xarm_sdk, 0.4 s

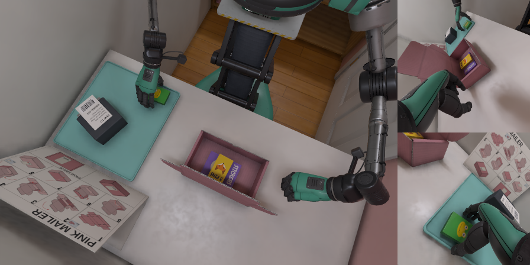R 373 -256 822, -2 -1 -100, 100 3 -2, 83, tips 15 -2 124, 21 95 126, 4 95 125, -13 96 122, -27 96 106. L 535 295 929, 25 2 -97, -3 100 1, 18, tips 15 -24 124, 15 -70 125, 6 -44 74, -10 -40 66, -22 -39 60. Base. Camera 685 61 1696, -26 -12 -96, -39 92 -1
right.set_servo_cartesian([372.6, -256.3, 822.1, -178.6, 0.3, 91.5])
right.set_gripper_position(731)
right.move_thumb(14.8, -2.3, 124.5)
right.move_index(21.0, 95.1, 125.5)
right.move_middle(4.4, 95.4, 125.1)
right.move_ring(-12.5, 95.8, 121.7)
right.move_little(-27.4, 96.2, 106.5)
left.set_servo_cartesian([534.5, 295.1, 928.8, 179.5, 14.5, -178.6])
left.set_gripper_position(161)
left.move_thumb(15.2, -23.6, 124.4)
left.move_index(15.1, -70.0, 125.3)
left.move_middle(6.2, -43.5, 74.4)
left.move_ring(-10.0, -40.2, 66.2)
left.move_little(-21.5, -38.9, 59.8)
base.move(0.0, 0.0, 0.0)

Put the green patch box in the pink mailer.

right.set_servo_cartesian([371.6, -257.1, 820.8, -178.7, 0.3, 91.3])
right.set_gripper_position(502)
right.move_thumb(14.8, 10.8, 124.3)
right.move_index(21.0, 81.4, 125.6)
right.move_middle(4.4, 80.1, 125.1)
right.move_ring(-12.5, 81.2, 121.7)
right.move_little(-27.5, 82.9, 109.5)
left.set_servo_cartesian([534.8, 294.8, 928.8, 179.4, 14.4, -178.6])
left.move_thumb(15.4, -23.6, 124.4)
left.move_index(14.9, -70.3, 125.3)
left.move_middle(6.1, -43.5, 74.5)
left.move_ring(-9.9, -40.2, 66.5)
left.move_little(-20.9, -39.0, 60.1)
base.move(0.1, 0.0, 0.0)
